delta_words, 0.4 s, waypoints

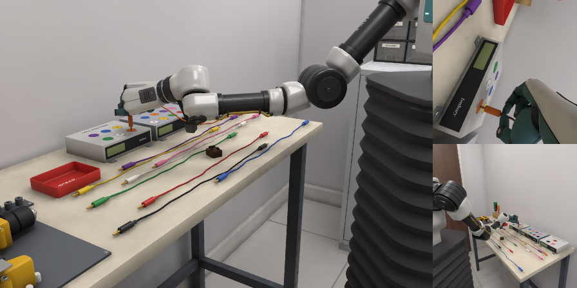R -236 297 1100, -49 44 75, -85 -3 -53, 0, tips 18 37 106, 19 54 108, 7 44 65, -10 42 58, -21 41 52. Base. Camera 390, 0 33 94, 100 1 0

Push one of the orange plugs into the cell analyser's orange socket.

R down 1 near 1 tipaway 0t500503499i500496498m500500500r500501499l500500500 B500500501
